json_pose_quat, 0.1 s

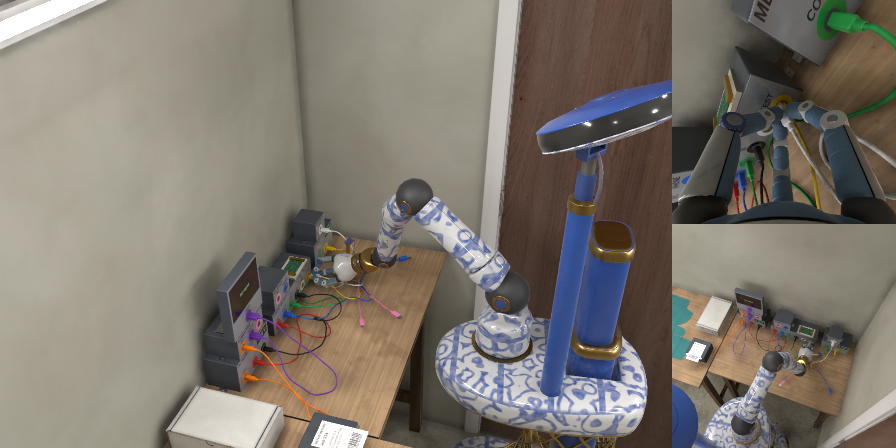R 629 -244 876, 88 -13 -47, -46 9 -88, 8, tips 0 -10 145, 13 3 146, -12 1 146. Base. Camera 140 1453 2189, 20 -82 -54, -98 -21 -4
{"arm": {"position": [0.629, -0.244, 0.876], "rotation": [0.342, -0.553, 0.654, -0.388], "gripper": 0.008, "thumb": [0.000, -0.010, 0.145], "index": [0.013, 0.003, 0.146], "middle": [-0.012, 0.001, 0.146]}, "base": [0.000, 0.000, 0.000]}

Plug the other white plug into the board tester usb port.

{"arm": {"position": [0.629, -0.245, 0.877], "rotation": [0.360, -0.541, 0.664, -0.369], "gripper": 0.009, "thumb": [0.000, -0.011, 0.145], "index": [0.014, 0.004, 0.146], "middle": [-0.013, 0.002, 0.146]}}
